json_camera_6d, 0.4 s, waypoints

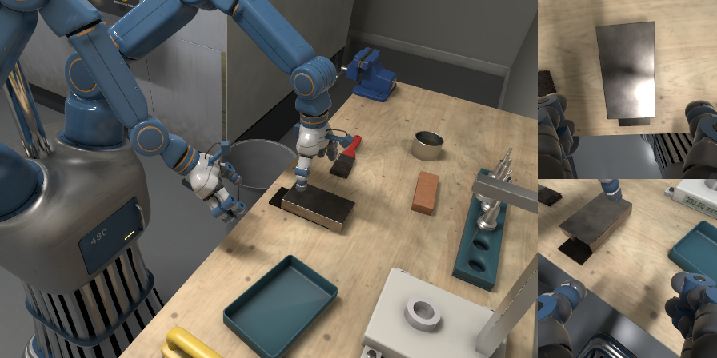R -75 31 886, 70 53 48, 5 64 -77, 80, tips 0 -52 116, 15 51 117, -15 51 117. L 106 -29 957, 8 79 60, -50 55 -67, 112, tips 0 68 116, 15 -67 118, -15 -67 118. Camera 1613, 6 -77 -64
{"right": {"position": [-0.075, 0.031, 0.886], "rotation": [0.710, -0.563, -0.423, 0.047, 0.637, -0.770], "gripper": 0.080, "thumb": [0.000, -0.052, 0.116], "index": [0.015, 0.051, 0.117], "middle": [-0.015, 0.051, 0.117]}, "left": {"position": [0.106, -0.029, 0.957], "rotation": [0.862, 0.250, -0.440, -0.500, 0.553, -0.666], "gripper": 0.112, "thumb": [0.000, 0.068, 0.116], "index": [0.015, -0.067, 0.118], "middle": [-0.015, -0.067, 0.118]}}

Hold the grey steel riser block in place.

{"right": {"position": [-0.076, 0.031, 0.887], "rotation": [0.710, -0.563, -0.423, 0.047, 0.637, -0.770], "gripper": 0.081, "thumb": [0.000, -0.052, 0.116], "index": [0.015, 0.050, 0.117], "middle": [-0.015, 0.050, 0.117]}, "left": {"position": [0.108, -0.020, 0.962], "rotation": [0.872, 0.240, -0.427, -0.486, 0.534, -0.692], "gripper": 0.112, "thumb": [0.000, 0.068, 0.117], "index": [0.015, -0.066, 0.118], "middle": [-0.015, -0.066, 0.118]}}
